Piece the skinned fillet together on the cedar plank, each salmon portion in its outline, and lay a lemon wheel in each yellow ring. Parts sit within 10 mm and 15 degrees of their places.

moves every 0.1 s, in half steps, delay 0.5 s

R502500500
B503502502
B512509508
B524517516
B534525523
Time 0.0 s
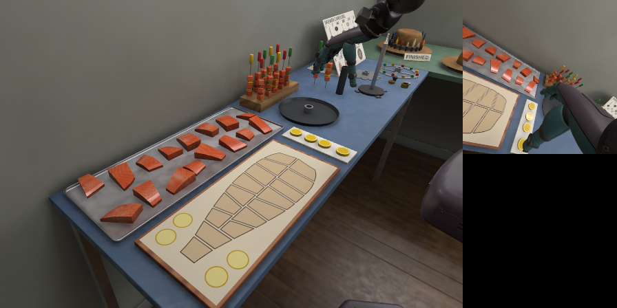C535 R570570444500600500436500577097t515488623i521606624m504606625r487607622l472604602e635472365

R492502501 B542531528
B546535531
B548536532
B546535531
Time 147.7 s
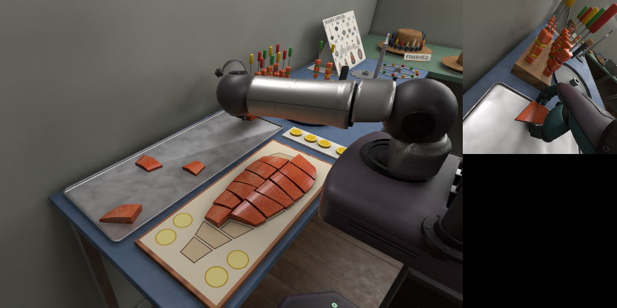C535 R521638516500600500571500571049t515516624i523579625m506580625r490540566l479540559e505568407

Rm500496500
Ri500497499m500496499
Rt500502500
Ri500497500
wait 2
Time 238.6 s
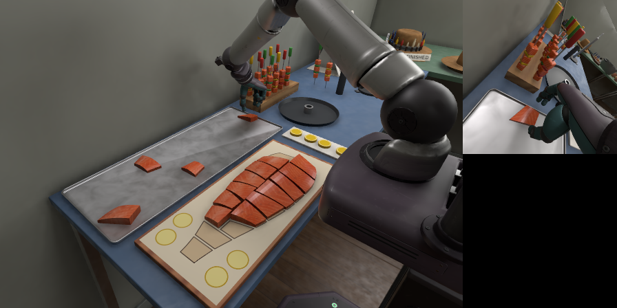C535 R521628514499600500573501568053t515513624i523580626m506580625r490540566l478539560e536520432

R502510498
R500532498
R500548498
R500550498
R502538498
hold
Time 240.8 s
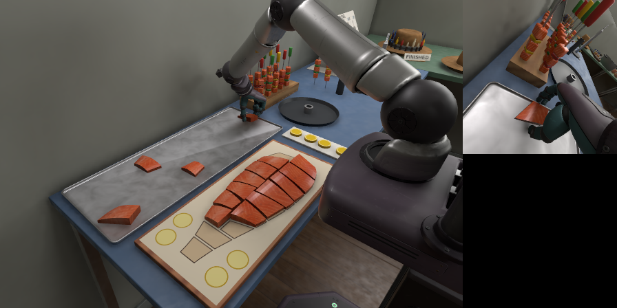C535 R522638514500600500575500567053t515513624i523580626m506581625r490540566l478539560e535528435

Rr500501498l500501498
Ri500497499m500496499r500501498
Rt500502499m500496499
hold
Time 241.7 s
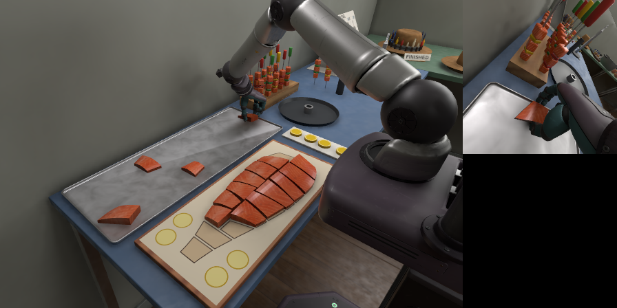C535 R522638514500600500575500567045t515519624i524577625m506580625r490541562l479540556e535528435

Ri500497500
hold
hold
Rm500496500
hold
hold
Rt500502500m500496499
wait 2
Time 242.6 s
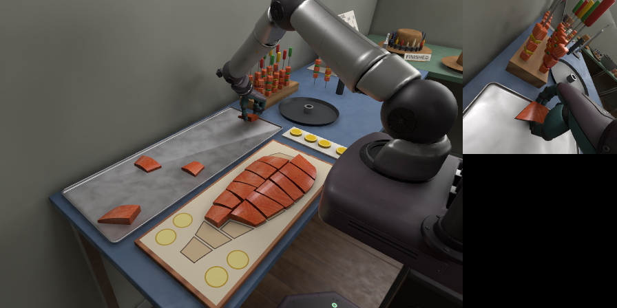C535 R522638514500600500575500567043t515520624i524577625m506579626r490541562l479540556e535528435

Ri500497500
hold
hold
Rt501502499m500496499
hold
hold
Rt500502500
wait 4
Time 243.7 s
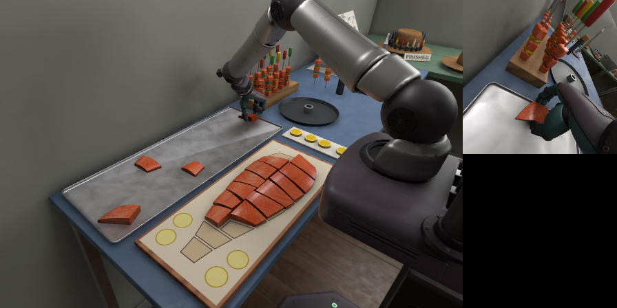C535 R522638514500600500575500567042t515521624i524576626m507579625r490541562l479540556e535528435

hold
hold
hold
hold
hold
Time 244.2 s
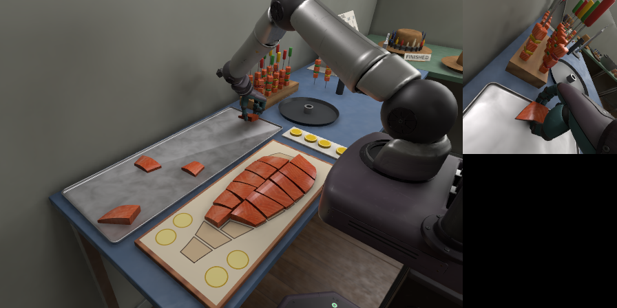C535 R522638514500600500575500567042t515521624i524576626m507579625r490541562l479540556e535528435

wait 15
R498494496
R498476496
R499454494500498500500
R498434484502490500500e505446474
R498424468502480498500i500498500m500498500e507426459
R492426431504456496500t500501500m500498500e500400428
R486434396509432493500i500496500m500496501r500499504l500499503
R482454377513422491500m500496501
R482472373515422492500i500499500m500501500
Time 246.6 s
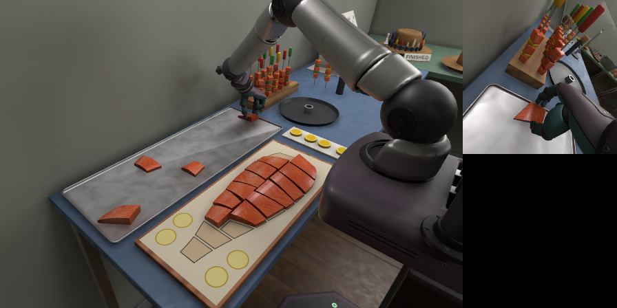C535 R521634514500600500574500567038t515522624i524574625m506575625r490541562l479540556e535525434

R485488382517428494500t500503500i500499500m500500499r500500499l501500500
R489496406513444495500t500501500i500499500m500498500r500500501l501500500e417496364
R494498429508460497500t500502500i500498500m500496500r500501499l500500499e423516384
R500498450506472497500i500498500r500501498l500500498e451514422
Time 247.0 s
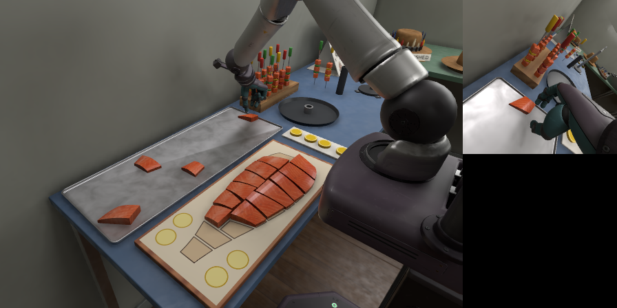C535 R520622503502600504553496584034t515523624i524571625m506572625r490540564l479539558e536510424

R503500460506478499500t500499500i500501500m500499500r500500501l500500501e483500458
R502502462506480501500i500501500m500501500e515482496
R498500464508478501500e538470522
R496500465508476501500e548466534
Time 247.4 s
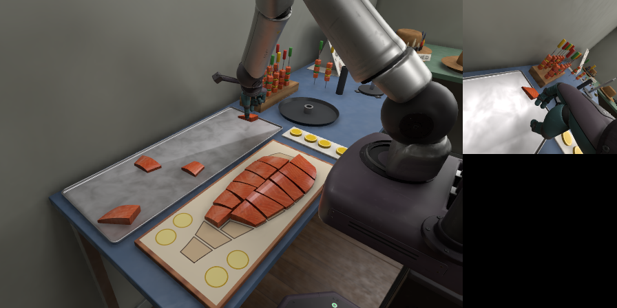C535 R517620485502599514517486597031t515525624i524569625m506571625r490540565l479539559e526501401

R494498467508476501500e548470536
R494498465508476501500e545476533
R496498451510468501500e552474540
R493500417516446504500e564476556
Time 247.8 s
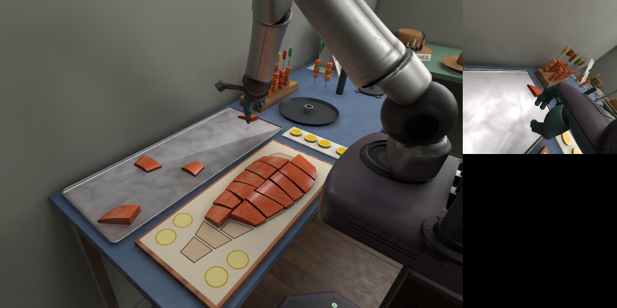C535 R517620478501598518504482598031t515524624i524569625m506569625r490540566l479539559e521502392

R489500382521424506500e558486557
R483498353521404510500
R476498336515394512500
R475498330505390511500
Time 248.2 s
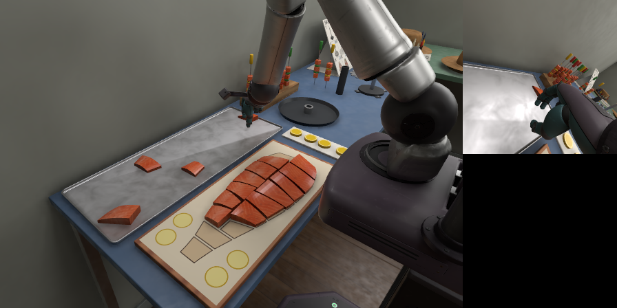C535 R516620472498597523490477597031t515524624i524569625m506570625r490540566l479539560e529497397

R477500330496390504500
R479500333491390493500
R478500336490390483500
R476500336491390473500
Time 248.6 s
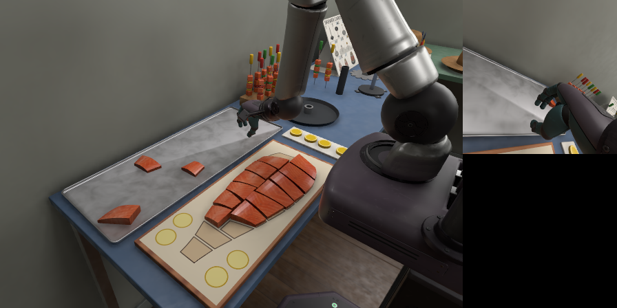C535 R514620454485594531452466581031t515524624i524569625m506570625r490540566l479539560e538494405

R476500338496390467500
R476500340502390464500
R478500342508392463500
R478502344514394469500e490480432
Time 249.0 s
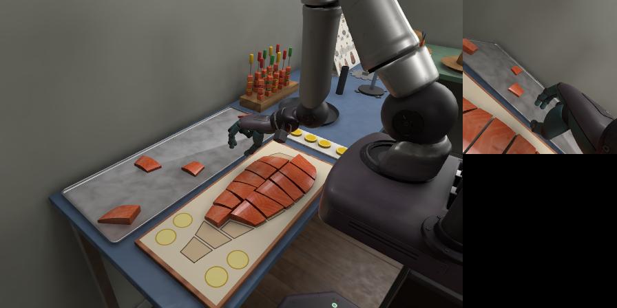C535 R508620426470594514414467538031t515524624i524569625m506570625r490540566l479539560e542494409

R479508353515400478500e473494440
R480520373512412485500
R484530397507430491500
R490532432504454496500
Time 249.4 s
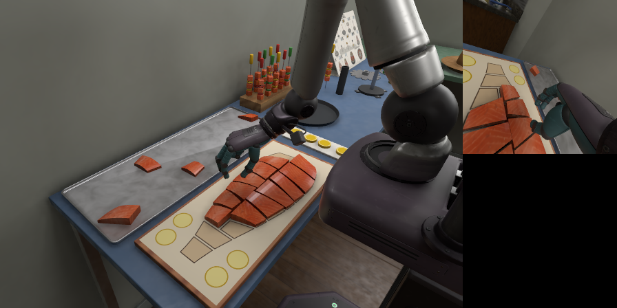C535 R504620397484599496404484479031t515524624i524569625m506570625r490540566l479539560e546487401

R496530461502474500500
R500518484500488500500
R503508494
hold
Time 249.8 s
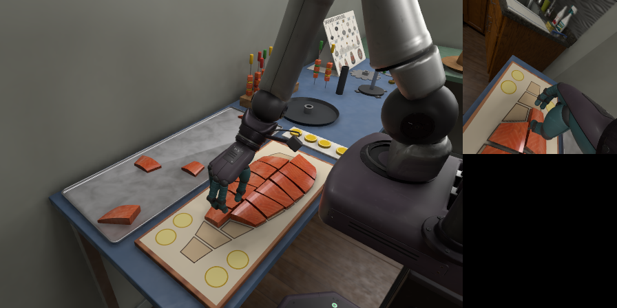C535 R501622373499600499428499430031t515524624i524569625m506570625r490540566l479539560e542485391

hold
hold
R502500500
Rt500498500i500502500m500502500
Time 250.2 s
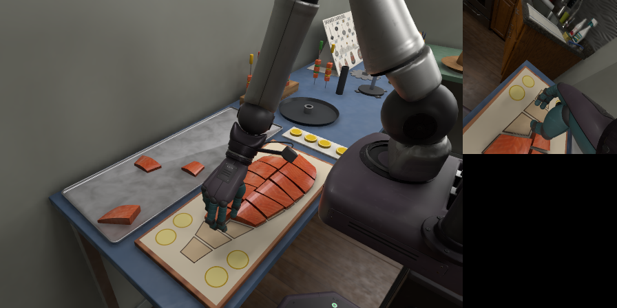C535 R500626367500600500440500420031t515524624i524569625m506570625r490540566l479539560e535489390

R502492500t500491500i500509500m500509500
R504478500
R504474500
hold
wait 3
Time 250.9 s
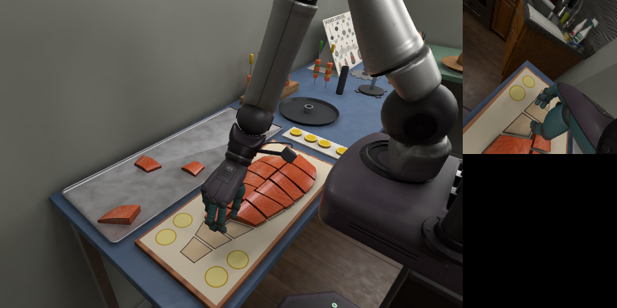C535 R500626367501600500440500420037t515521624i524572625m506573625r490540566l479539560e535489390

hold
hold
hold
R504498502
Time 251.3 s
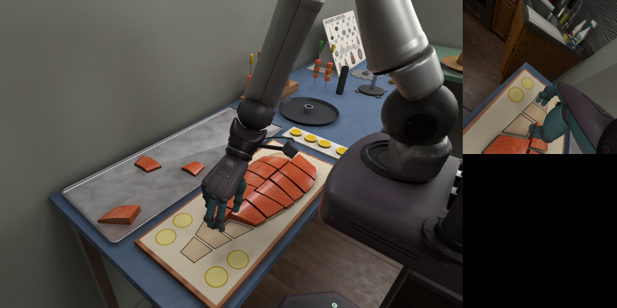C535 R500623367501600500440500420049t515515624i524578625m506579625r490540566l479539560e538487389

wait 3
R505486513500508502500t500498500i500502500m500502500
R509472531500520502500
R514468570498544504500m500501500
R520472607493566507500
R526484638490588515500
R530492656487600523500
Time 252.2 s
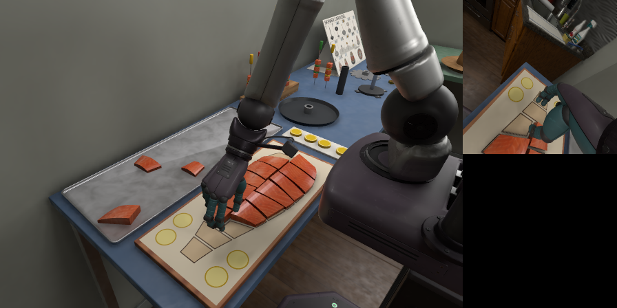C535 R500623367501600500440500420049t515515624i524578625m506579625r490540566l479539560e538487389

R534498663491606529500
R533500667494608536500
R533500667500608536500
R535500667506610533500e477544562
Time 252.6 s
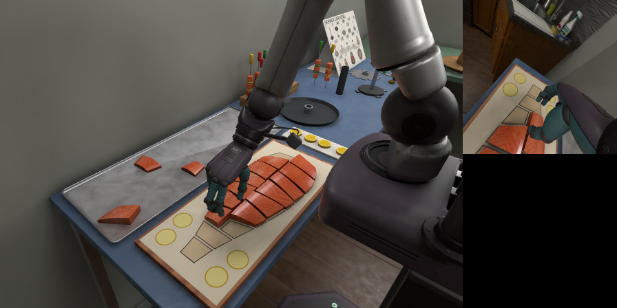C535 R502619376499600499425498434053t515513624i524580625m507580625r490540566l479539560e544484390

R533500665509610527500e469540545
R531500665510610519500
R527500664507610509500
R525500664502608500500
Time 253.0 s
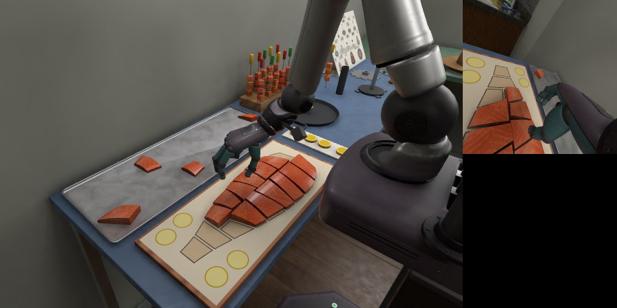C535 R505618402482598497403482487053t515513624i524580625m507580625r490540566l479539560e548486401

R524498660495608493500
R520498655485604490500
R513498634481592494500e452504448
R508498610478576497500e431520438
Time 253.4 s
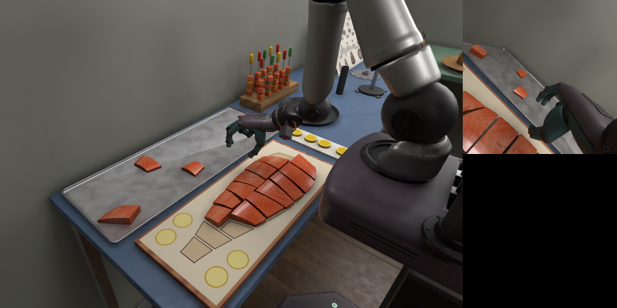C535 R510618430469594516417466545053t515513624i524580625m507580625r490540566l479539560e544492410

R505498593478566497500e402542424
R507500583478558497500e372574407
R502498573482548500500e346618388
R495496564487540505500e335670374
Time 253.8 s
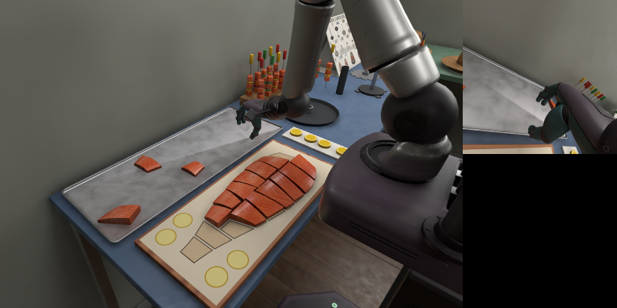C535 R515618459487595529458468585053t515513624i524580625m507580625r490540566l479539560e540492406

R487488559491534505500e357690391
R487486557493532505500e397680432
R496488556492532503500e436648477
R507496559490536503500e462622516
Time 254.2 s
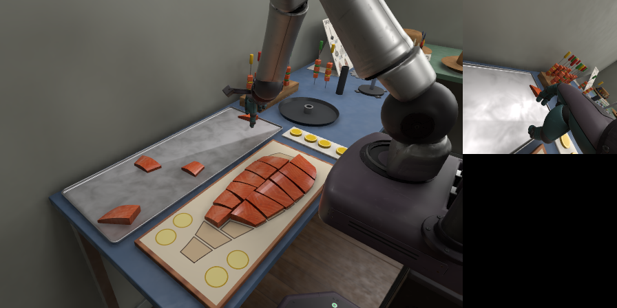C535 R519619477500598519497481598053t515513624i524580625m507580625r490540566l479539560e527498396

R515508584487554505500e480618566
R521520613485572506500e500624619
R525536620487578505500
R524546605492568503500
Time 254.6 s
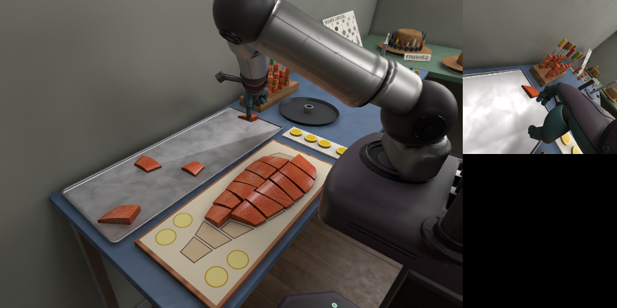C535 R518619487501599511519489597053t515513624i524580625m507580625r490540566l479539560e504525379

R518548569496548502500
R512540538500528502500
R506526515
hold
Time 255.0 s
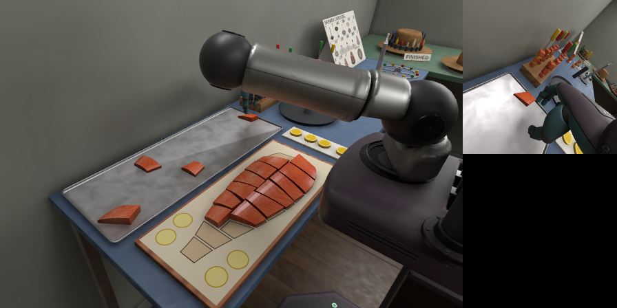C535 R519619500501600504546496589053t515513624i524580625m507580625r490540566l479539560e499545387

hold
hold
R500500500
hold
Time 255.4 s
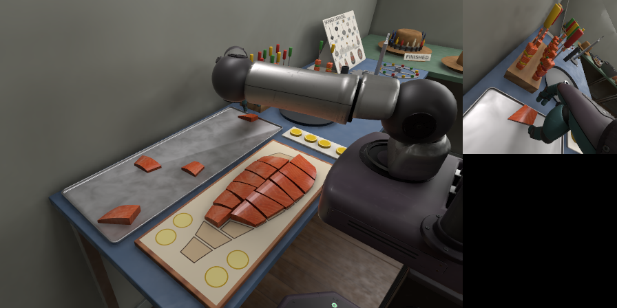C535 R522627514500600500571500570053t515513624i524580625m507580625r490540566l479539560e504559405

R500510500
R502530498
R502546498
R502550498
R502540500e504530502
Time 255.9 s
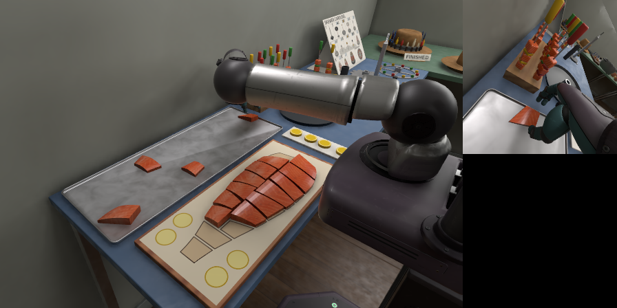C535 R522629514500600500573500569053t515513624i524580625m507580625r490540566l479539560e504560406

R502524498
hold
hold
hold
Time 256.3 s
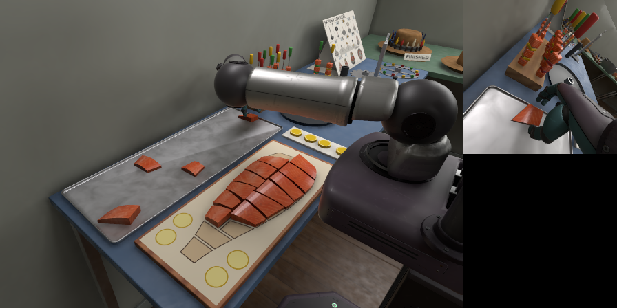C535 R522634514500600500573500569053t515513624i524580625m507580625r490540566l479539560e504562406

hold
hold
hold
hold
